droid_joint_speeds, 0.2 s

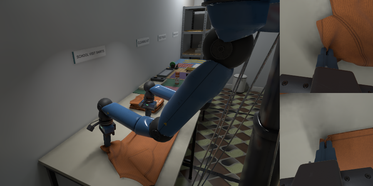R joints -1 7 98 0 -102 90, 492 -210 32, 6 0 -100, -100 0 -6, 3. L joints -11 24 75 -3 -98 -111, 580 130 36, 4 5 -100, -85 52 -1, 4. Torso joints 717. Base. Camera 79 704 619, 42 -83 -37, -90 -44 -3

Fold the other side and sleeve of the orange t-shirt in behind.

[0.01, 0.01, -0.01, 0.00, 0.01, -0.01, 0.95, -0.07, -0.06, 0.14, -0.15, 0.06, -0.03, 1.00, 0.000, 0.000, 0.000, 0.00]
